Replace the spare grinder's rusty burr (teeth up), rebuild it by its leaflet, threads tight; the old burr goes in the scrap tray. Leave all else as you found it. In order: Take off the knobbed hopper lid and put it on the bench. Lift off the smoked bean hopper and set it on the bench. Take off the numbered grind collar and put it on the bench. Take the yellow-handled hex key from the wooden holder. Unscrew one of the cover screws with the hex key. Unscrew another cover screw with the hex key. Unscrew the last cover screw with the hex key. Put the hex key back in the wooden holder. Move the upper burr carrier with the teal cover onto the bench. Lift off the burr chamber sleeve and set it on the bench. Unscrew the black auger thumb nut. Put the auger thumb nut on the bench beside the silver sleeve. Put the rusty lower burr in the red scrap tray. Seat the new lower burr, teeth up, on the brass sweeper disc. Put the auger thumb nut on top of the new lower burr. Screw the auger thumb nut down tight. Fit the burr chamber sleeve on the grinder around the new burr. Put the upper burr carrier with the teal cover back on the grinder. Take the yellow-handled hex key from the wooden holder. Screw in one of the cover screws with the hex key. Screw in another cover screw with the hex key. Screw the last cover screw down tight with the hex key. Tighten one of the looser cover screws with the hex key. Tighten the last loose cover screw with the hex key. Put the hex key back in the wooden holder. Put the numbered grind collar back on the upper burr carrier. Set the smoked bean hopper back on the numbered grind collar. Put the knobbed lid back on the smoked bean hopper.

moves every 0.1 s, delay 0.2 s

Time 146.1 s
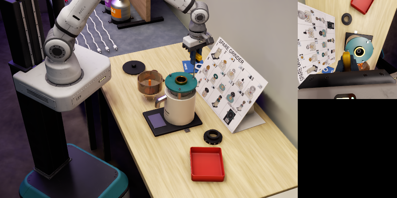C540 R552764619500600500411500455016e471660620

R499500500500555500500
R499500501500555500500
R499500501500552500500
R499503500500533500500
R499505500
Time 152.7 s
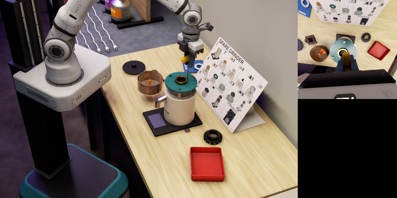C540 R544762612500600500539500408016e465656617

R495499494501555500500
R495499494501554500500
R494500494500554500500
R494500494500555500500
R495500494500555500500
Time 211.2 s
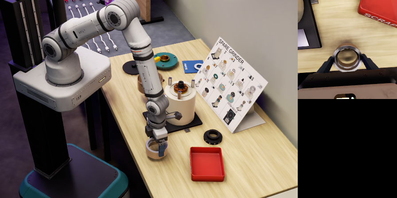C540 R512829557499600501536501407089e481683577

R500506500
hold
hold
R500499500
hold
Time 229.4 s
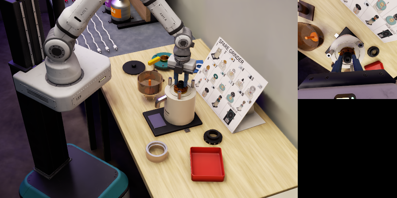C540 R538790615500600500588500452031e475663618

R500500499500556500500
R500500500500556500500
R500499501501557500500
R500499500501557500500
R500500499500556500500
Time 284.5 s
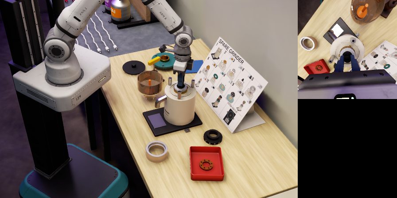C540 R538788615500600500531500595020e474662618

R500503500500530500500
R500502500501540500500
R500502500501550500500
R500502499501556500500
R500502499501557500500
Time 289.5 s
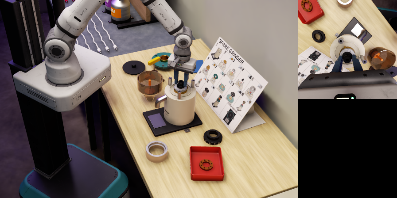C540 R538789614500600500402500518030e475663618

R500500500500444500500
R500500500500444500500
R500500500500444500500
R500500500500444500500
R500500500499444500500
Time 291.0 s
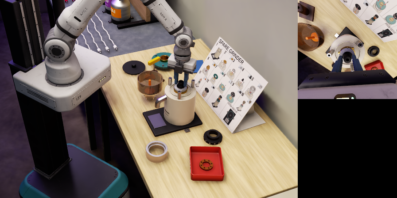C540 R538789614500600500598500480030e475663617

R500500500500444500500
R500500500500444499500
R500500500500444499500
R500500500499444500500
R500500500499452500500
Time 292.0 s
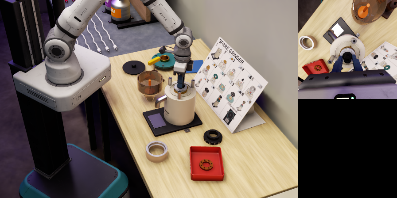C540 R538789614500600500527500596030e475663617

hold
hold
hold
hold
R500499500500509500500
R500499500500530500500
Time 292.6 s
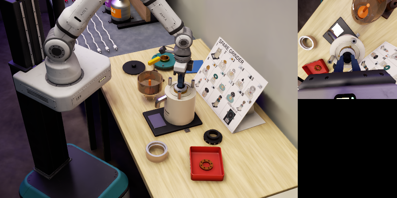C540 R538789615500600500527500596021e475663617

R500499500500548500500
R500499500500555500500
R500500500500557500500
R499500500500557500500
R499500500501556500500
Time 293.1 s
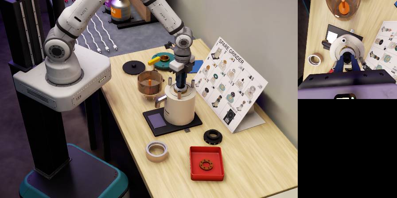C540 R538789615500600500577500564021e475663618

R499499500501556500500
R499499500501556500500
R499499500501557499500
R499499500501557499500
R499499500501556499500
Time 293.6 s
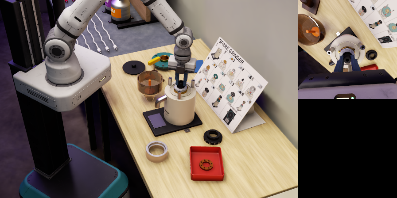C540 R538789615500600500590500456021e475663618

R499499500501556499500
R499499500501557499500
R499500500500557499500
R499500500500556499500
R499499500500556499500
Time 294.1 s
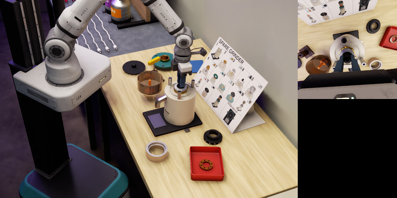C540 R538789615499600500518500402021e475663618

R499499500500557499500
R499499500500557499500
R499499500500556499500
R499499500500556499500
R499499500500556499500
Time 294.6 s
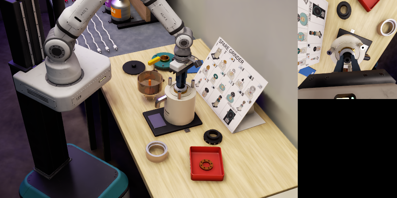C540 R538790615499600500424500435021e475663617

R499499500500557499500
R500499500500557499500
R500500500500556499500
R500500500500556499500
R500500500500557499500
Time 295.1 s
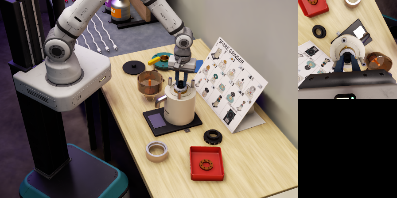C540 R538790615500600500409500542021e475663617

R500499500500557499500
R500499500500548500500
R500499500500526500500
R500499500500508499500
hold
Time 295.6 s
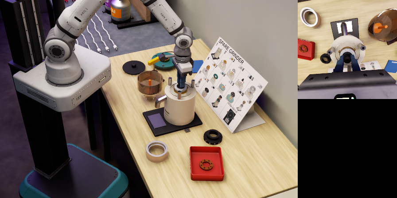C540 R538790615500600500476500597021e475663617

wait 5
R499498500500500500510
R499498500500500500509
hold
hold
R500500500500491500500
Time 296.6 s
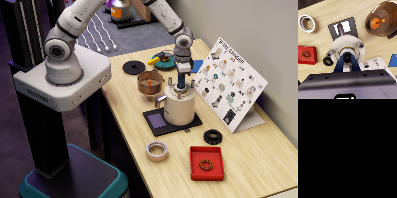C540 R538790615500600500483500599026e475663617

R501501500500470500500
R500500500500452500500
R500500500500445500500
R500500500500444500500
R500500500500444500500
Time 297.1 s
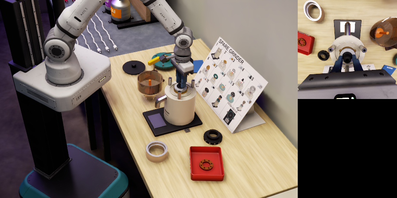C540 R538789615500600500446500584030e475663617

R500500500500444499500
R499499500500444499500
R499499500499443500500
R500500500499443500500
R501500500500444500500
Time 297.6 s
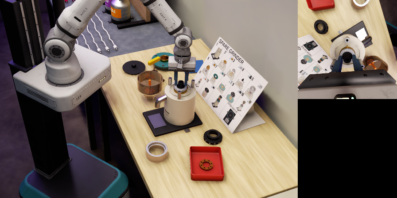C540 R538789615500600500401500487030e475663617

R500500499500444500500
R500500500499444500500
R500500500499444500500
R500500500500444500500
R500499500500444500500
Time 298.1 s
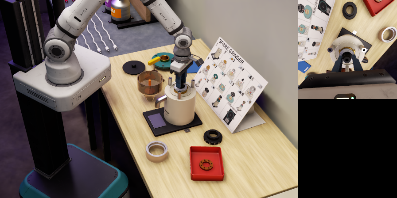C540 R538789614500600500462500408030e475663617

R500499500499443500500
R500500500499443500500
R499500500500444500500
R500500500500444500500
R500500500499444500500
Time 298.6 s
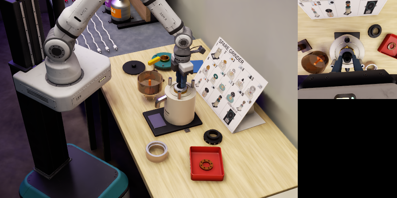C540 R538789614500600500561500420030e475663617

R500500500499444500500
R500500500500444500500
R500499500500443500500
R500499500500443500500
R500500500500444500500
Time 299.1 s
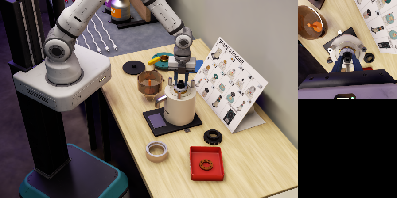C540 R538789614500600500599500512030e475663617

R499500500500444500500
R499500500499444500500
R500499500499452499500
R500500500500474500500
R500500500500492500500
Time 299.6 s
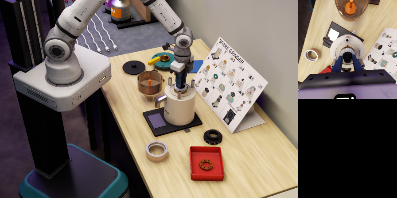C540 R538789614500600500549500587030e475663617

hold
R500499500500500500470
hold
R500500500
hold
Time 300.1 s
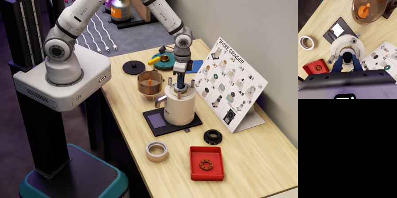C540 R538789614500600500527500596030e475663617

hold
hold
R499500500500509500500
R499500500500530500500
R499500500501548500500
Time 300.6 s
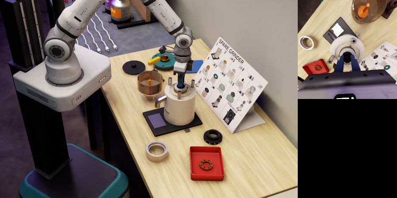C540 R538789615500600500527500596021e475663618

R499500500501555500500
R499500500501557500500
R499500500501557500500
R499500500501556500500
R499500500501556500500
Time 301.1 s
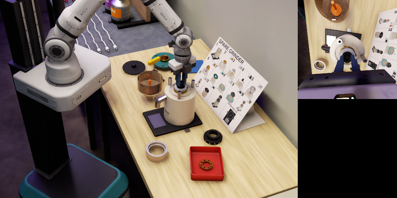C540 R538789615500600500588500547021e475663618

R499500500500557500500
R499500500500557500500
R499500500500556500500
R499500500500556500500
R499500500500556499500
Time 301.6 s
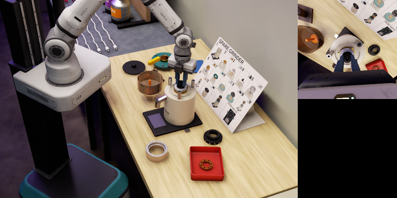C540 R538789615500600500585500447021e475663618

R499500500500556499500
R499500500501557500500
R499500500501557500500
R499500500501556500500
R499500500501556500500
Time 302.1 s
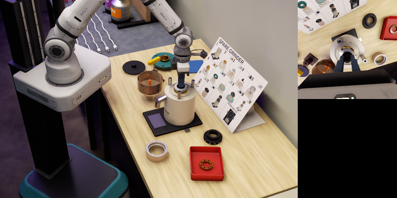C540 R538789615500600500497500400021e475663618

R499500500501556500500
R499500500501556499500
R499500500501557499500
R499500500501557499500
R499500500501556499500
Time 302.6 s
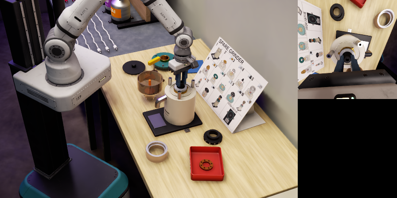C540 R538789615500600500413499452021e475663618

R499500500501556499500
R499500500500556500500
R499500500500556500500
R499500500500557500500
R499500500500557500500
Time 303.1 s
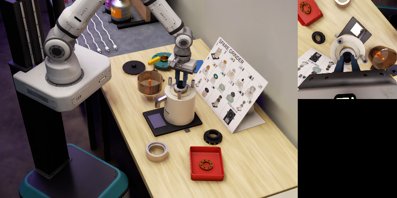C540 R538789615500600500420500560020e475663617

R499500500500548500500
R499500500500526500500
hold
hold
R499500500500500500510
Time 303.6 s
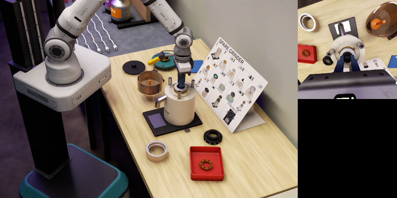C540 R538789615500600500482500598020e475663618

hold
hold
hold
R501500500500498500500
R500500500500481500500
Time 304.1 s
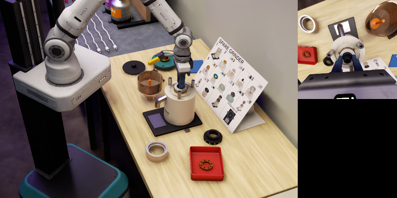C540 R538790615500600500483500599030e475663618

R500500500500459500500
R500499500500447500500
R500499500500444500500
R500500500500444500500
R500500500500444500500
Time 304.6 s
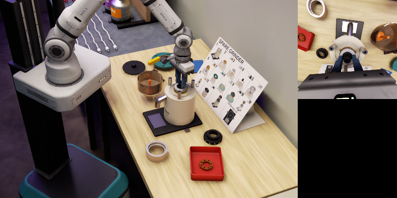C540 R538790615500600500438500579030e475663618

R500500500500444500500
R500500500500443500500
R500500500500443500500
R500500500500444500500
R500499500500444500500
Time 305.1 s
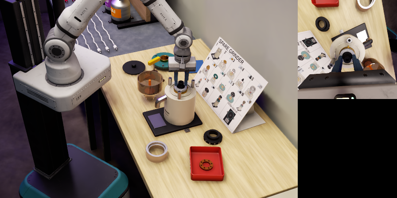C540 R538790615500600500403500476030e475663617

R500499500499444500500
R500500500499444500500
R499500500500444500500
R500500500500444500500
R500500500500443500500
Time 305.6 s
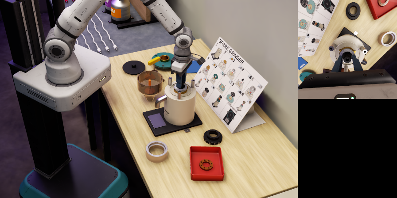C540 R538790615500600500462500408030e475663618

R500500500500443500500
R500500500500444500500
R500499500499444500500
R500500500499444500500
R500500500500444500500
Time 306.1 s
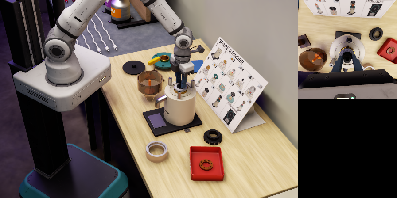C540 R538790614500600500568500427030e475663617

R500500500500444500500
R499499500500443500500
R499499500500443500500
R500500500500444499500
R500500500500444499500
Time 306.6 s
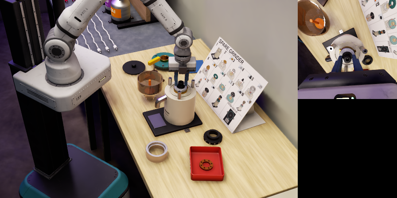C540 R538789615500600500597500523030e475663617

R500500500499444500500
R500500500499445500500
R500500500500462500500
hold
R500499500500497500500
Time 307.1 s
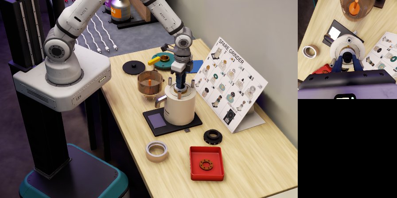C540 R538790615500600500541500591030e475663618

R500500500500500500469
R500500500
hold
hold
hold
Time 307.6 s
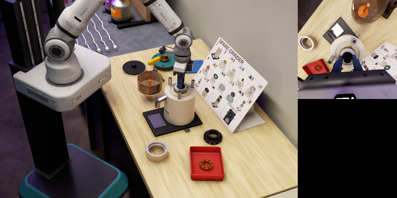C540 R538790614500600500528500596030e475663617

hold
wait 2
R500500500500523500500
R500500500500546500500
R500500499500555500500
R500500499500556500500
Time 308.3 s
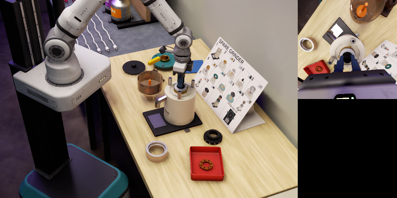C540 R538790615500600500549500587021e475663618

R500500499500557500500
R500500499501557500500
R500500499501556500500
R499500499501556500500
R499500499501556500500
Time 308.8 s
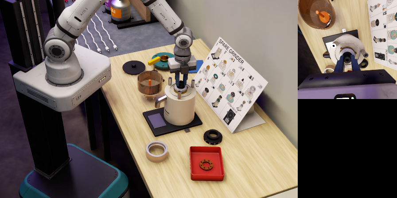C540 R538790615500600500600500502021e475663618

R499500499501556499500
R499500499501557499500
R499500499501557499500
R499500499500556500500
R499500499500556500500
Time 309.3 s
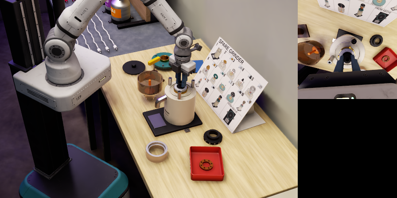C540 R538790615500600500561500421021e475663618

R499500500500557500500
R499500500501557500500
R499500500501556500500
R499500500501556500500
R499500500501556499500
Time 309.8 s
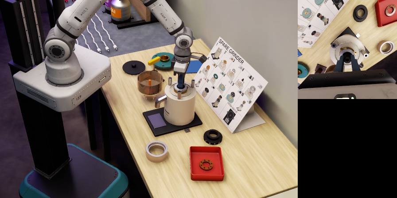C540 R538790615500600500463500407021e475663618

R499500500501556499500
R499500500501557499500
R499500500501557499500
R499500500500556499500
R499500500500556499500
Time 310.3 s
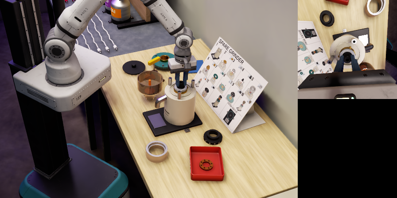C540 R538790614499600500400499495021e475663617

R500500500500557499500
R500500500500557499500
R500500500500556499500
R500500500500552499500
R500500500500534499500
